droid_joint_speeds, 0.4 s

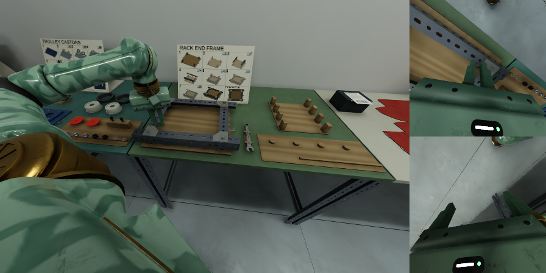R joints 41 122 -22 122 149 -99 47, 341 -457 208, 0 -1 -100, 0 100 -1, 110. L joints 114 98 -90 129 138 -123 131, 349 433 127, 1 0 -100, -84 54 -1, 12. Torso joints 217. Base. Head 42 46. Camera 180 55 446, 51 47 -72, 67 -74 0

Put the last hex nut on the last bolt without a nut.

[0.00, 0.00, 0.00, 0.00, 0.00, 0.00, 0.00, 0.00, 0.06, 0.35, -0.09, -0.16, -0.10, -0.02, 0.44, 0.92, -0.001, 0.000, 0.000, 0.000, 0.00, 0.00]
